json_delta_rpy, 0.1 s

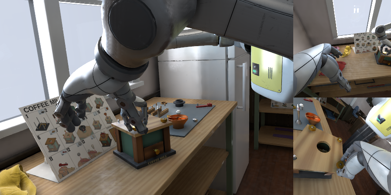R 563 -65 157, 0 2 -100, -98 -21 0, 18, tips 15 27 134, 16 75 135, 7 47 75, -11 44 70. L 583 419 342, -9 -50 -86, -94 33 -10, 104, tips 9 10 133, 25 -112 135, 6 -113 135, -11 -113 131. Base. Camera 514 845 473, 0 -97 -23, -100 2 -8

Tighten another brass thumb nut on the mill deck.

{"right": {"position": {"x": 0.7, "y": 0.4, "z": 0.7}, "rotation": {"roll": -0.3, "pitch": 0.2, "yaw": 11.8}, "middle": {"middle_x": 0.8, "middle_y": -0.3, "middle_z": 1.0}}}
